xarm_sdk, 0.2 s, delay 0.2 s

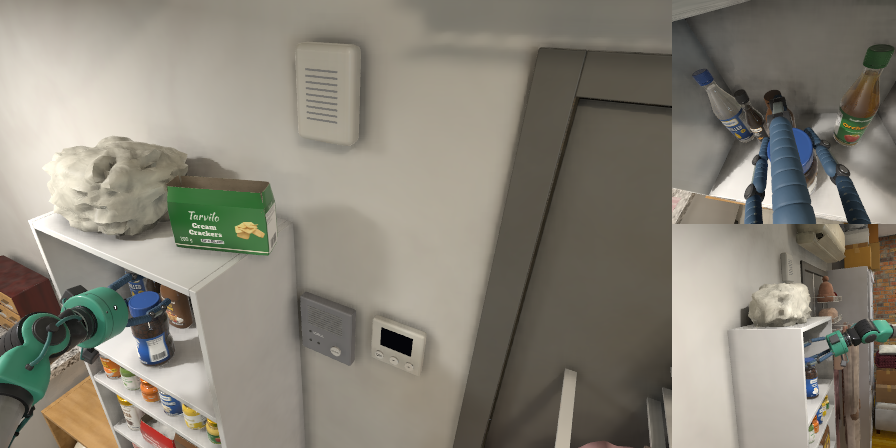R 508 255 169, 89 27 -35, 42 -78 46, 75. Camera 52 -485 765, 76 44 -48, 50 -87 0
arm.set_servo_cartesian([507.7, 255.1, 169.1, 127.8, -54.6, 74.6])
arm.set_gripper_position(495)

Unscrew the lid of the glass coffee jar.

arm.set_servo_cartesian([510.8, 260.3, 155.4, 127.1, -54.1, 86.0])
arm.set_gripper_position(374)
